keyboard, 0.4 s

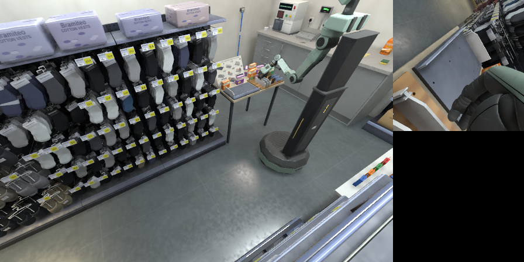R 728 1002 1853, -18 93 33, -89 -1 -46, 15, tips 19 39 149, 31 73 150, 8 73 150, -14 48 80. Base. Camera 1900, -5 71 70, 100 6 0

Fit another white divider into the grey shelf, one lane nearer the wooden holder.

> d1 f22 s1 x2 thumb 0 2 0 index -1 -2 0 middle 0 -2 0
